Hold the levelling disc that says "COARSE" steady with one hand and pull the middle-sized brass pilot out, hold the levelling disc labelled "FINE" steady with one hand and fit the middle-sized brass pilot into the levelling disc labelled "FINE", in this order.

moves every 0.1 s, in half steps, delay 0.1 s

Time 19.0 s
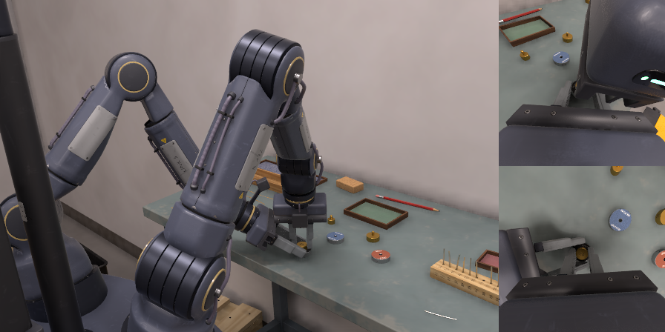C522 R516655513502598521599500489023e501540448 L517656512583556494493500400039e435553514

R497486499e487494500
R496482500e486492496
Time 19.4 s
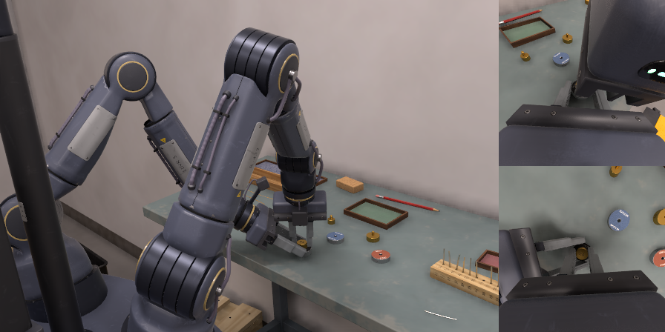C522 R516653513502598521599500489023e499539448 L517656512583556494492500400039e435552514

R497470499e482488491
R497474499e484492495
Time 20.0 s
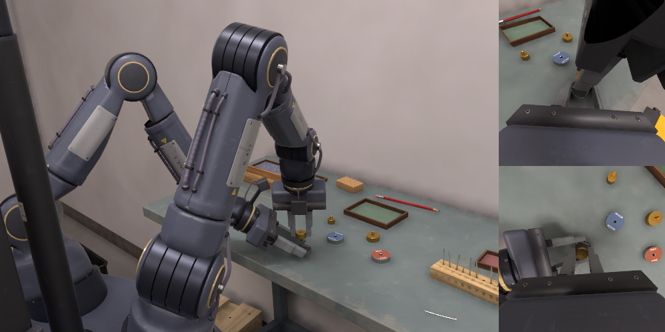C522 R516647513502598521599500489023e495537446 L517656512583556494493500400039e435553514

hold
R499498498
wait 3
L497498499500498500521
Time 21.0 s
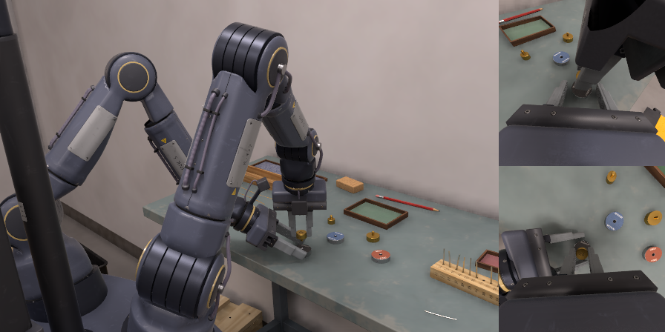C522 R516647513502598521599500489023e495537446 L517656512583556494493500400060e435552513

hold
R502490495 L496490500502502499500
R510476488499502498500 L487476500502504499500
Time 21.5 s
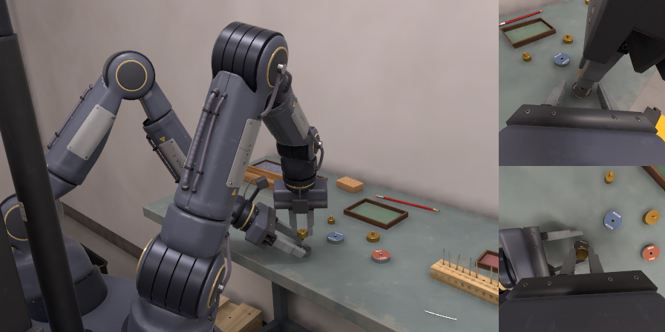C522 R517645512502598521599500489023e495536444 L516654512583556494492500400060e433551513

R568468471500508500500 L539454484500508500500
R580482471500510500500 L564470480500510500500
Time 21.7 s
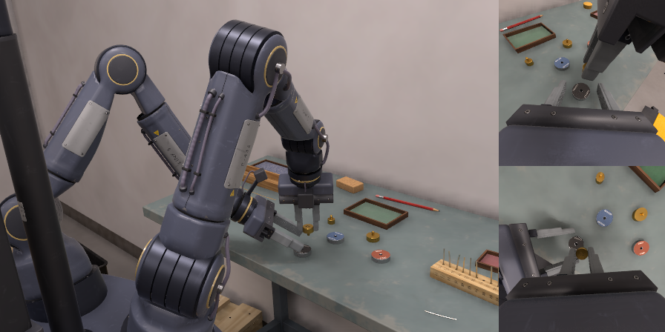C522 R521641509503598520599500487023e495536440 L517649512583556492490500400060e430549514

R582494475500508500500 L579490478500508500500
R585498473500508500500 L585498477500508500500
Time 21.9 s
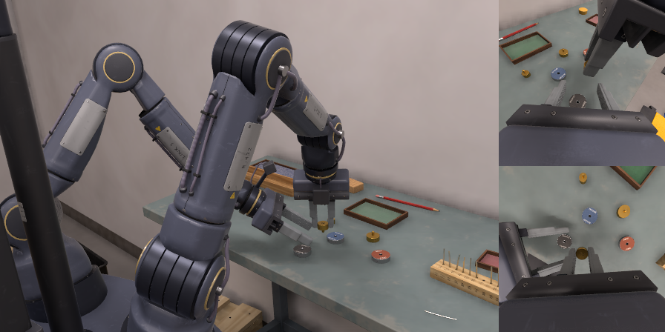C522 R530639506503598520599500484023e497536439 L523646510582556489487500401060e430549515

R585500473500508500500 L584502476500508500500
R582504475499510498500 L581504477500510500500
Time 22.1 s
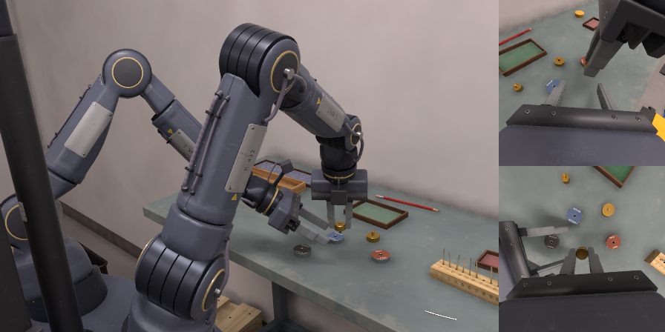C522 R539639503503598520598500481023e499537439 L532646507582556487484500401060e434553517

R575506479501508497500 L573504479500508500500
R562506481501506497500 L561506483499506498500
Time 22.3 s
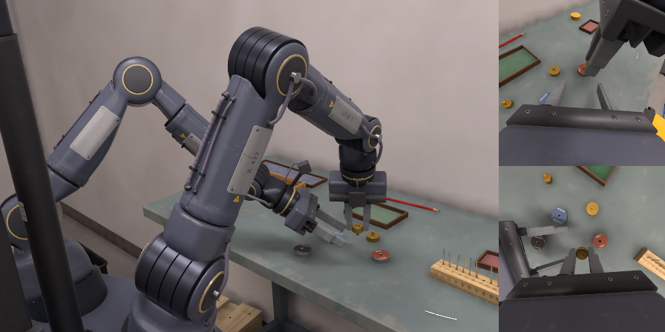C522 R547640501504598520597500478023e502539440 L541646505581556484481500402060e437559520

R544504486500504500500 L543504486499504498500
R528502489500504500500 L528504492
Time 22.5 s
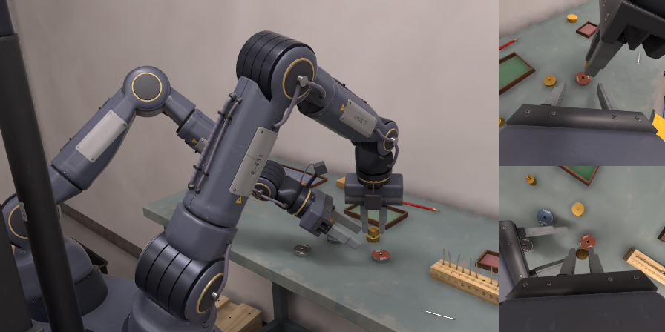C522 R554641499505598520597500476023e505540440 L548647503581556483479500402060e440564524

R513502495 L513500495500502500500
R505500497 L505498497
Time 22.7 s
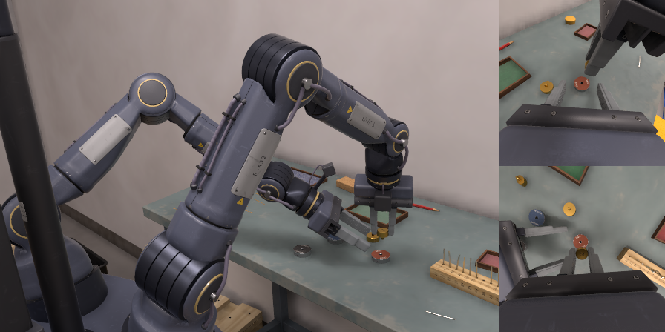C522 R558641498505598520597500474023e506541441 L551648502581556482478500402060e442568525

hold
hold
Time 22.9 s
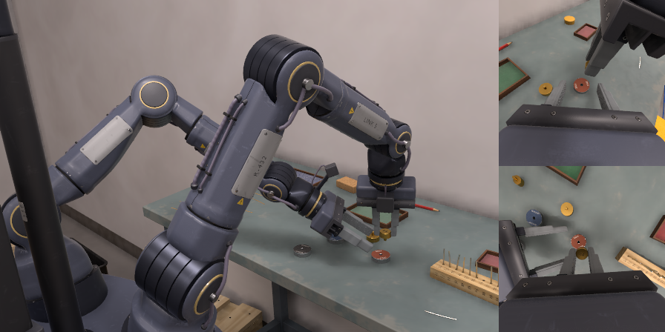C522 R559642497505598520597500474023e507542441 L552648502580556481477500403060e442570527

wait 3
R496496500
hold
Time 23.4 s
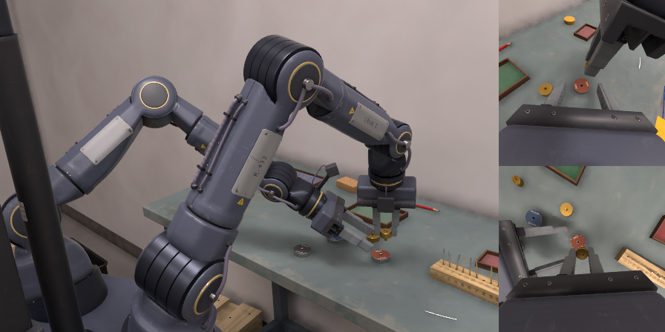C522 R559642497505598520597500474023e507542441 L553648502580556481477500403060e442570527

hold
hold
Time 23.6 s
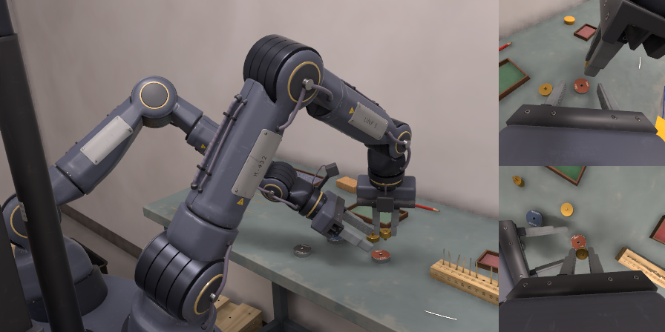C522 R559641497505598520597500474023e506542441 L552648502580556481477500403060e442570527

R494506501 L511514494
R490516503 L523530492
R490520503 L527538490
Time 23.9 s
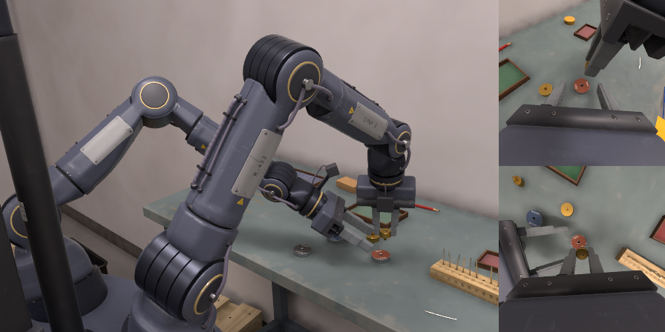C522 R559642497505598520597500474023e506542441 L553648502581556481477500403060e443571527

R492516502 L520528494
R494508501 L509518495
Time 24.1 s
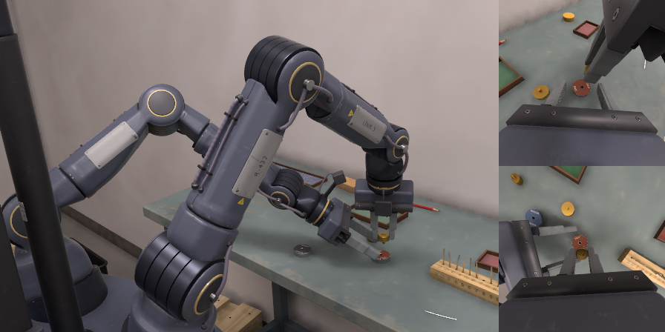C522 R558644498505598520597500474023e507542442 L557653501580557481477500403060e446575526

R495504498 L504512498
R496502500 L499506498
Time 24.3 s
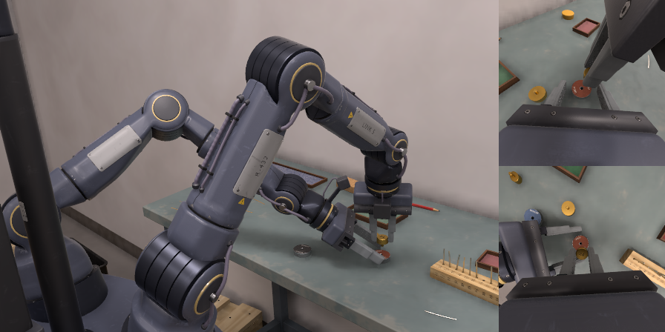C522 R557646498505598520597500474023e507542443 L558655500580556481477500403060e448577526

hold
hold
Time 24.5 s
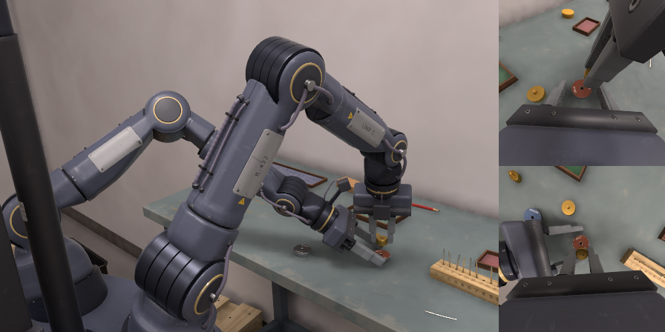C522 R557646498505598520597500474023e507542443 L558656500580556481477500403060e448578525

hold
L497498499499500498468
hold
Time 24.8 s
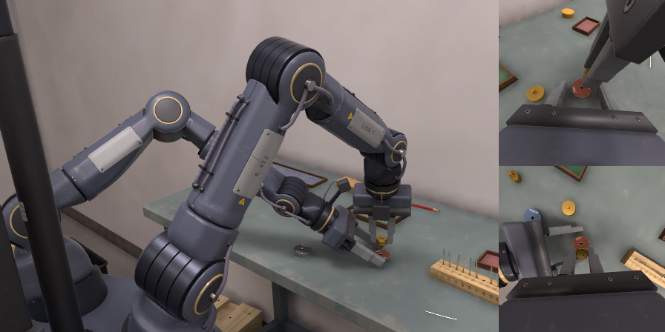C522 R557646498505598520597500474023e507542443 L558656500580556481477500403060e448578525

hold
hold
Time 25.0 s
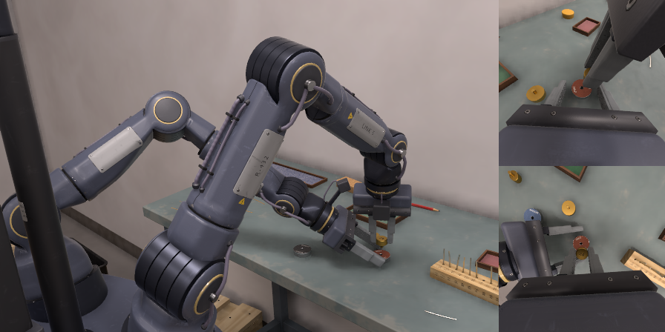C522 R557646498505598520597500474023e507542443 L558656500581556481477500403060e448578525

hold
hold
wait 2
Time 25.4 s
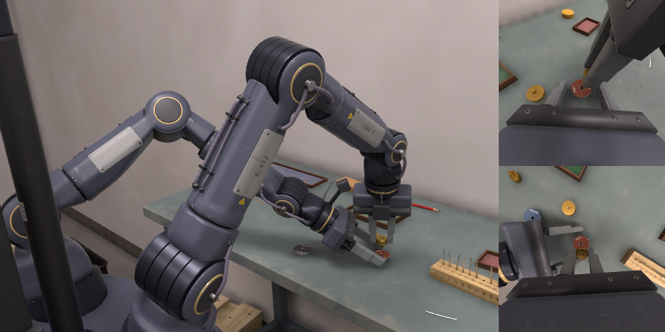C522 R557646498505598520597500474023e507542443 L558656500581556481477500403059e448578525

hold
hold
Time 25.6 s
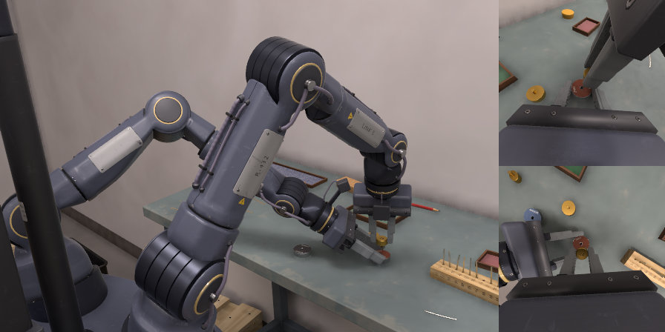C522 R557646498505598520597500474023e507542443 L558656500581556481477500403039e448578525

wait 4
R498506508
R499514516
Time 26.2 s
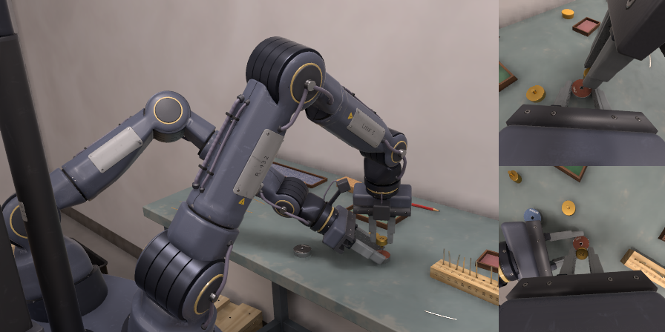C522 R557646498505598520597500474023e507542443 L558656500581556481477500403039e448578525

R499516516
R498514508
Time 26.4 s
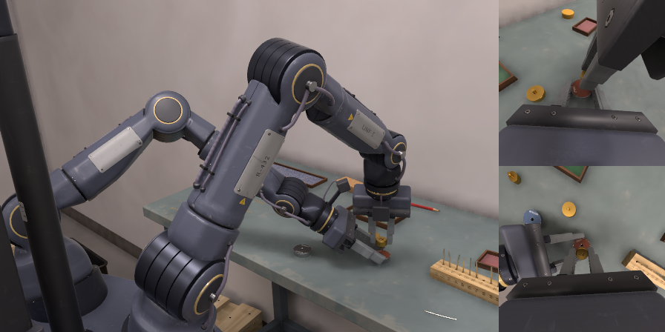C522 R557648500505598520597500474023e508543445 L558656500581556481477500403039e448578525

R496510502 L497498499
R497506499
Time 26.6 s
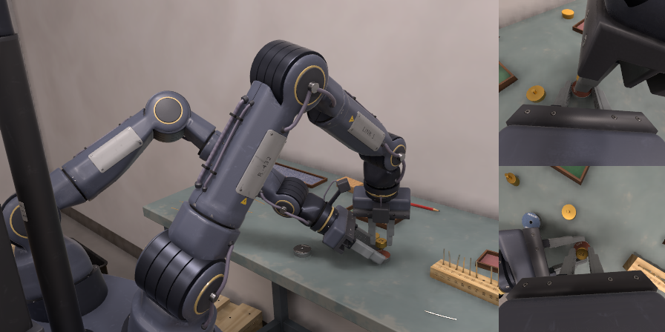C522 R557649501505598520597500474023e509544446 L558656500581556481477500403039e448578525

R498502501
hold
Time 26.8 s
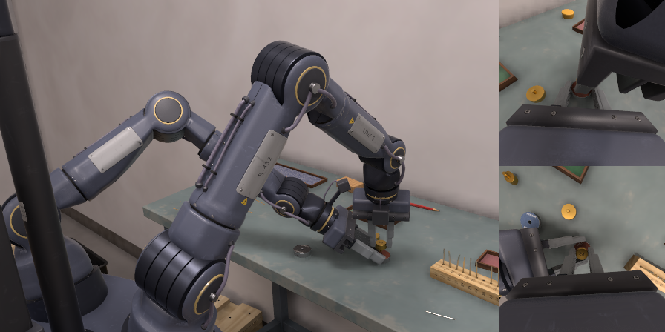C522 R557650501505598520597500474023e509545446 L558656500581556481477500403039e448578525

hold
hold
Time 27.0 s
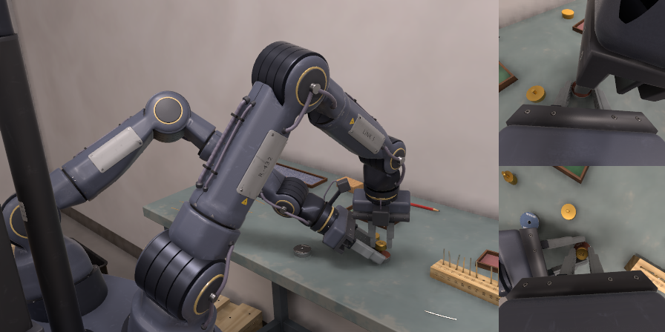C522 R557651501505598520597500474023e509545446 L558656500581556481477500403039e448578525

R497502499
R497504499
R497506499
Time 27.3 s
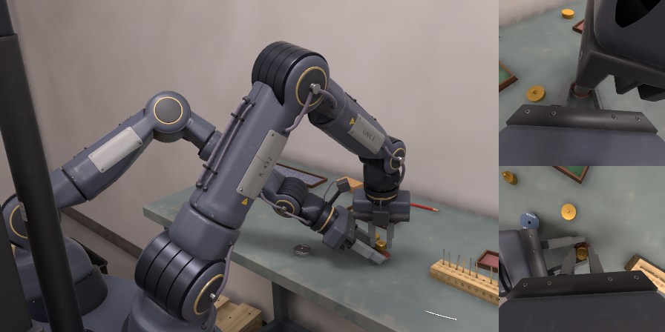C522 R557651501505598520597500474023e509545446 L558656500581556481477500403039e448578525

R498506501
R497508499503500501500
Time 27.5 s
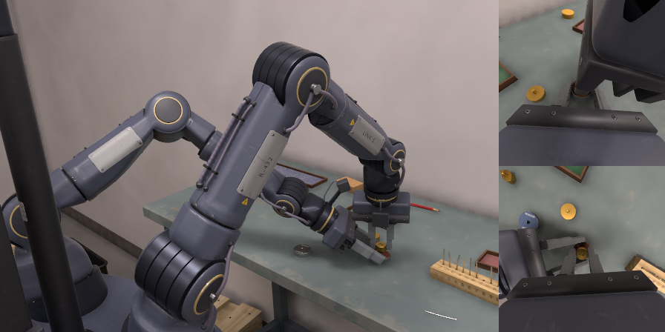C522 R557652501505598520597500474023e510545447 L558656500581556481477500403039e448578525

R497508499504500500500
R497510499500500500500e512508501
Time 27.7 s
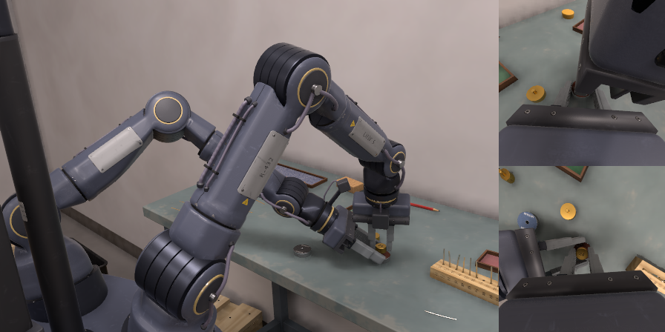C522 R557653501505598521597500474023e510546447 L558656500581556481477500403039e448578525

R497512499496500500500
R497514499
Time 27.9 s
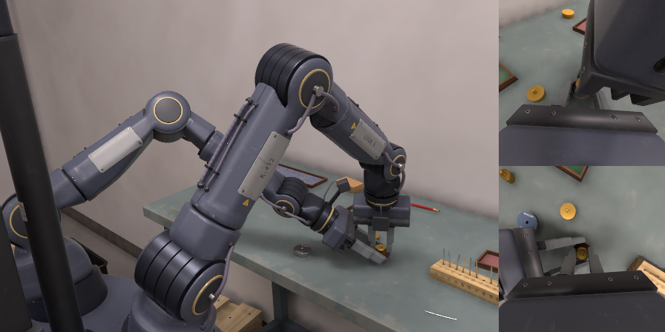C522 R557653501505598521597501474023e511546446 L558656500581556481477500403039e448578525

R497516499500500500500
hold
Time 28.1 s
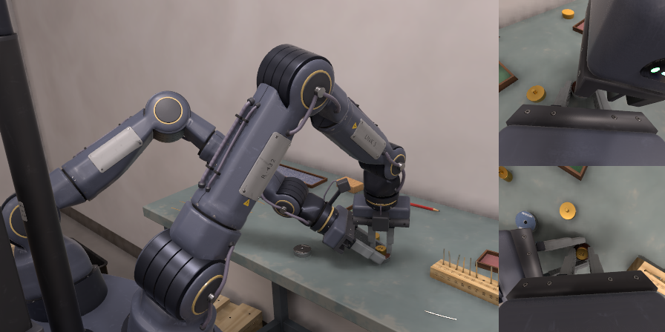C522 R557654501505598520597500474023e511546447 L558656500581556481477500403039e448578525

hold
R497502499
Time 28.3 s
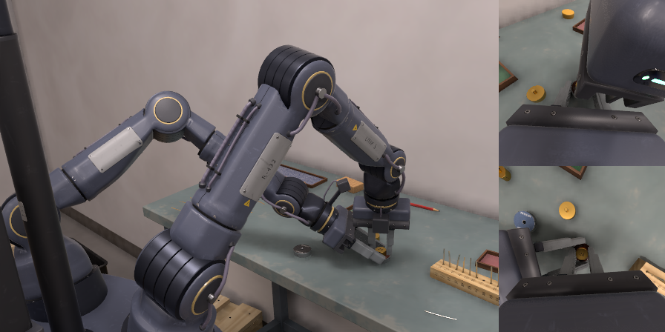C522 R557655501505598521597500474023e512547447 L558656500581556481477500403039e448578525

R497498499
R497496499
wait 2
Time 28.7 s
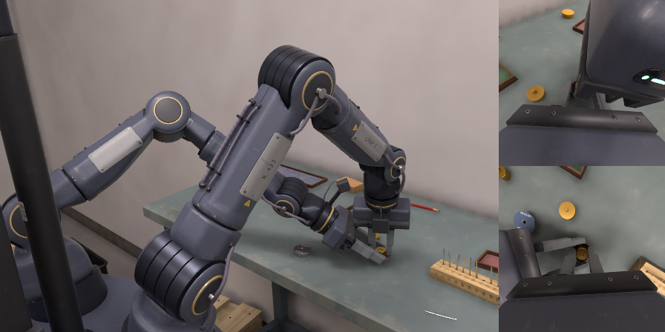C522 R557655501505598520597501474023e512547447 L558656500581556481477500403039e448578525

hold
hold
R497496499500500500512 L497498499500500500521
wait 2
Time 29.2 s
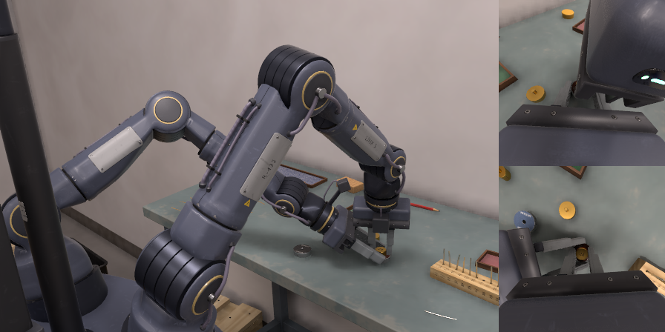C522 R557655501505598520597501474023e511546447 L558656500581556481477499403039e448578525

L497500499
hold
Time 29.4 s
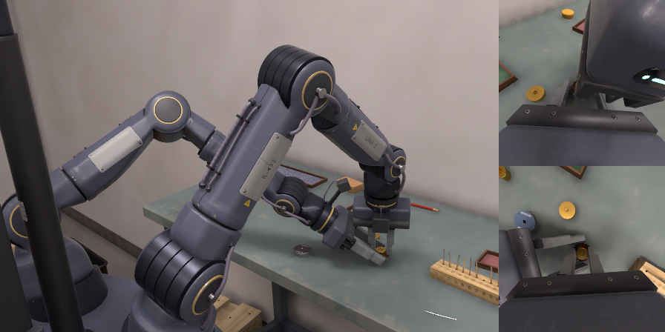C522 R557655501505598520597501474031e511546447 L558656500581556481477499403056e448578525

hold
R497488499 L491490500
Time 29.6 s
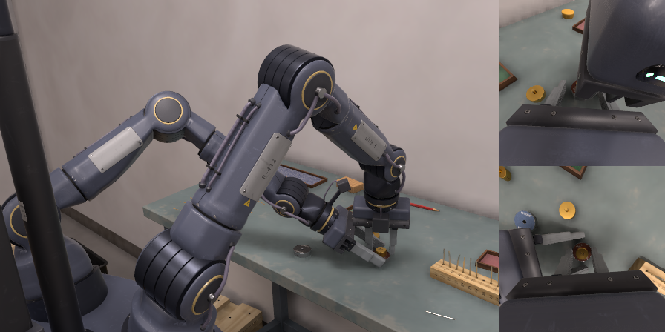C522 R557654501505598520597501474035e511546447 L558656500581556481477499403060e448578525

R499470498 L481476503
R505448493506498499500 L465460507502500504500
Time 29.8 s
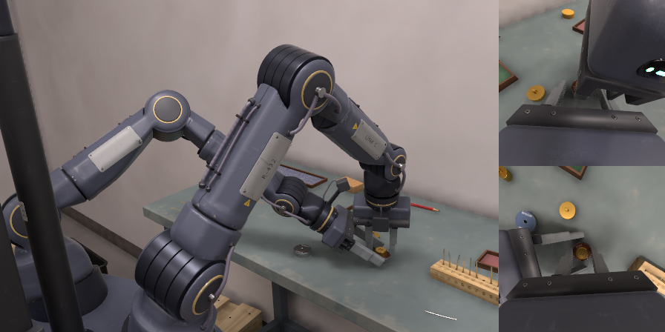C522 R557653501505598520597501474035e511546447 L558655501581556481477499403060e448578525

R515432485516492496500 L451450510504500507500
R524428476527488495500 L439446512504500512500
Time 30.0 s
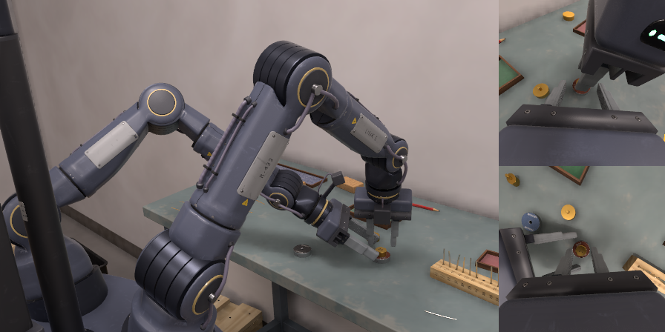C522 R558648500505597523597501475035e510544444 L554651502580557481477500403060e445574526

R531434470531484495500 L436450511504500516500
R539442463533484494500 L433454515503500519500
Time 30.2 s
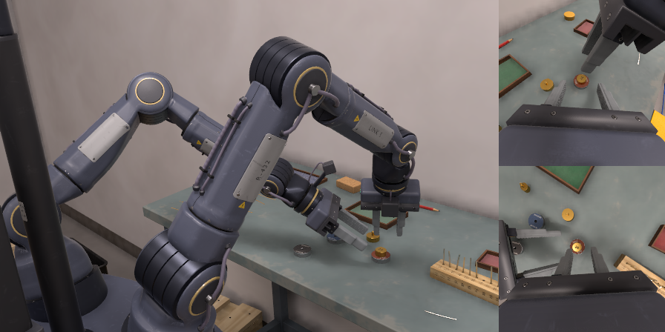C522 R561640498506594533598501480035e509542437 L548646503577561482477500403060e440568528

R541452462533484494500 L433460515502502517500e444474534
R540458461531484495500 L435464514503500514500e447472524
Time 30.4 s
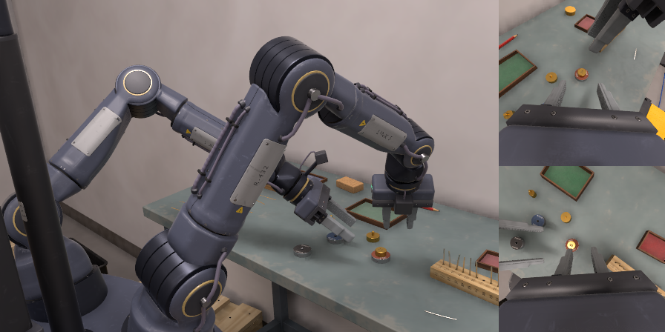C522 R566635494506590544599501486035e509541429 L541641504573566483478500403060e434565532

R534468466527486495500 L447470510502500512500e458478515
R522480477519490497500 L464480505503500510500e473490512
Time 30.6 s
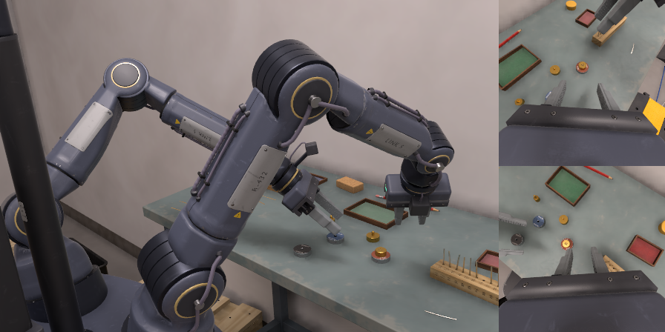C522 R570631490504584553600500491035e509542424 L535638506570569484477500403060e428561535

R511490487 L480490504e487496509
Le497502504
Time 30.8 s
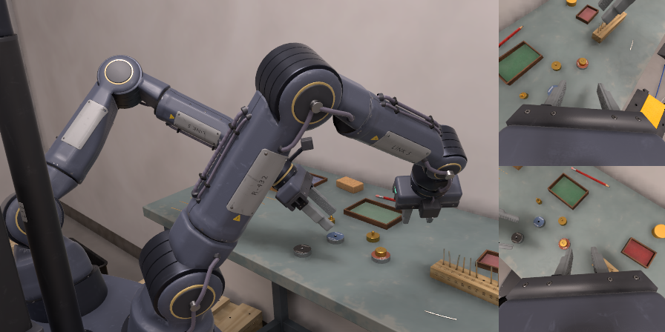C522 R572629488503581559600500494035e510542421 L532636506568572485477500403060e425560536

hold
hold
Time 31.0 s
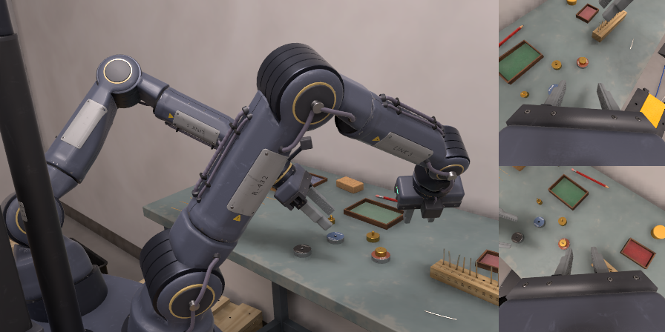C522 R572629488503581559600500495035e510542421 L532636507568572485477500403060e424559536

hold
hold
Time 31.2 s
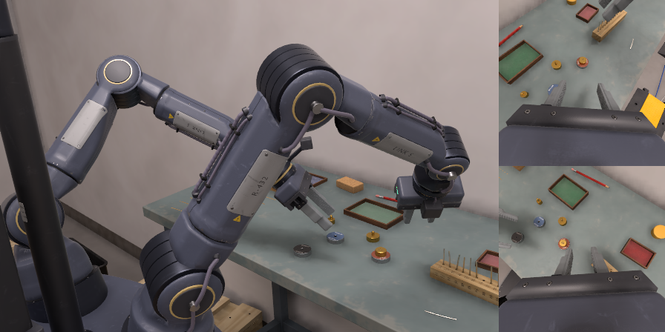C522 R572629488503581559600500495035e510543421 L532636506568572485477500403060e424560536

hold
hold
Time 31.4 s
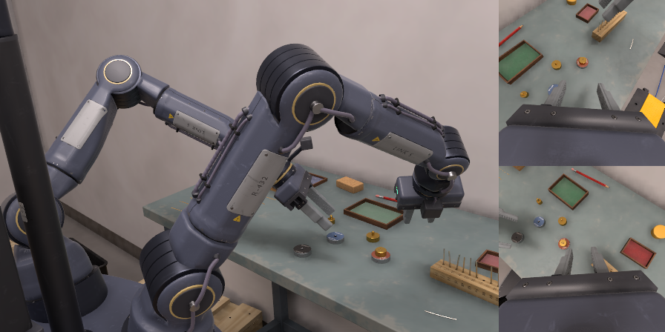C522 R572629488503581559600500494035e510543421 L532636506568572485477500403060e424560536

hold
hold
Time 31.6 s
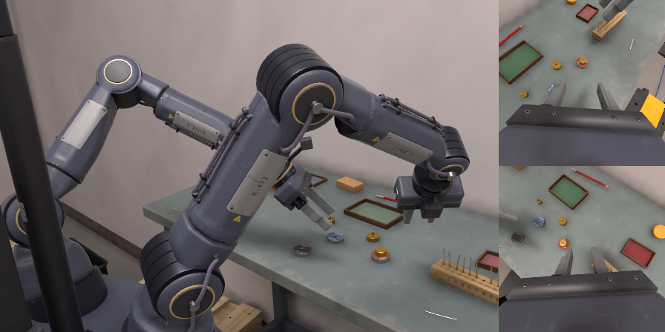C522 R572629488503581559600500494035e510543421 L532636506568572485477500403060e424560536

hold
hold
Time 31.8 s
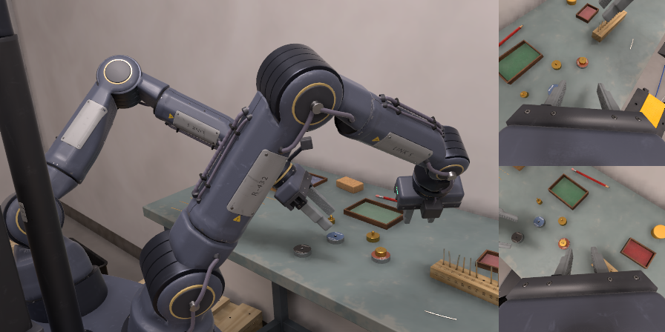C522 R572629488503581559600500494035e510543421 L532636506568572485477500403060e424560536

done
